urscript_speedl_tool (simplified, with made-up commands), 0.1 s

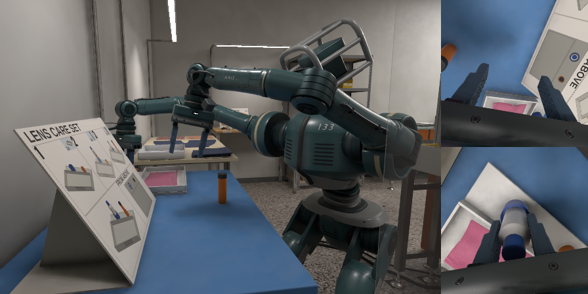R -340 216 929, -5 100 -8, -87 -1 49, 35. L -96 123 737, -21 97 -8, -94 -22 -25, 69. Base. Camera 296, 0 15 99, 100 1 0

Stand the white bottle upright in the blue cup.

right: speedl(in_tool([-0.002, 0.000, 0.031, 0.00, 0.00, 0.00]), a=5)
right: rq_move(185)
left: speedl(in_tool([0.000, 0.000, 0.000, 0.00, 0.00, 0.00]), a=5)
left: rq_move(94)
set_base([0.000, 0.000, 0.00])
